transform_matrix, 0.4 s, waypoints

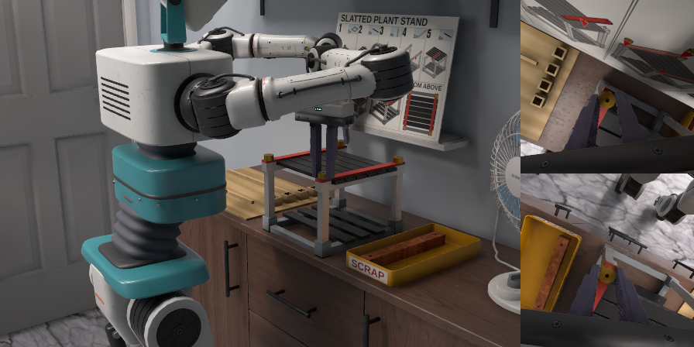R 376 -118 208, 0 0 -100, -36 93 0, 25. L 601 116 213, 16 1 -99, 64 -77 10, 25. Base. Camera -528 -1361 642, 49 83 -27, 86 -51 -2
right matrix: -0.931 -0.365 -0.002 0.376 -0.365 0.931 0.004 -0.118 0.000 0.005 -1.000 0.208; gripper: 0.025
left matrix: 0.754 0.637 0.162 0.601 0.644 -0.765 0.010 0.116 0.131 0.097 -0.987 0.213; gripper: 0.025
base: 0.000 0.000 0.000

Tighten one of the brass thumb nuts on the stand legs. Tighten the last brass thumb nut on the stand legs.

right matrix: -0.943 0.333 -0.002 0.376 0.333 0.943 0.001 -0.118 0.002 0.000 -1.000 0.208; gripper: 0.023
left matrix: 0.978 -0.126 0.167 0.601 -0.129 -0.992 0.010 0.116 0.164 -0.031 -0.986 0.213; gripper: 0.023
